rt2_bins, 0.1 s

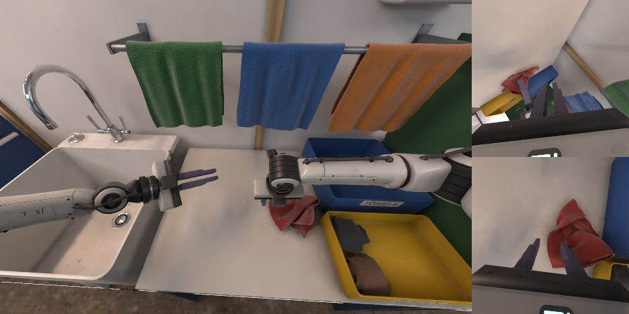R 433 -132 848, 25 -11 -96, -6 -99 10, 54. L 470 75 955, 50 -80 -32, 81 30 50, 13. Base. Head 0 45. Camera 151 0 1358, 71 0 -71, 0 -100 0

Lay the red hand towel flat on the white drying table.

0 130 127 125 128 128 128 147 128 128 128 128 128 128 229 128 128 128 128 128
